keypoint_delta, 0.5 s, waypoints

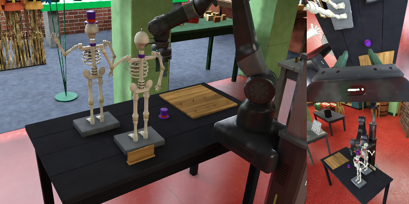R 51 514 1384, 2 100 0, -45 1 89, 64. Base. Camera 814, 1 44 90, 100 -3 0

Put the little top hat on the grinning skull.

R524673577493500497500499500
